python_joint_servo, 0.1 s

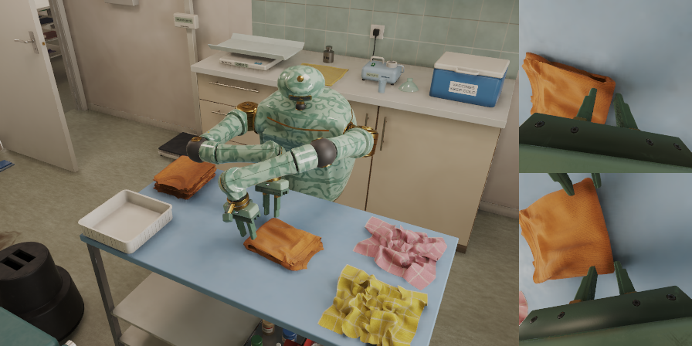R joints 104 10 -82 112 -145 115 70, 466 44 53, 27 13 -95, -12 -98 -17, 32. L joints 127 -3 -121 57 -92 105 12, 605 32 53, -8 18 -98, -12 -98 -17, 32. Torso joints 167. Base. Camera 1594 642 1001, -74 -42 -52, -49 87 -2
right.servo_j([1.823, 0.178, -1.430, 1.960, -2.530, 1.999, 1.229])
right.gripper.move(0.032)
left.servo_j([2.208, -0.055, -2.104, 0.998, -1.605, 1.841, 0.203])
left.gripper.move(0.032)
torso.move(0.167)
base.move(0.000, 0.000, 0.000)

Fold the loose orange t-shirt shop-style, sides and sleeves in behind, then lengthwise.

right.servo_j([1.805, 0.192, -1.437, 1.985, -2.546, 1.990, 1.244])
left.servo_j([2.193, -0.060, -2.104, 0.994, -1.607, 1.830, 0.221])
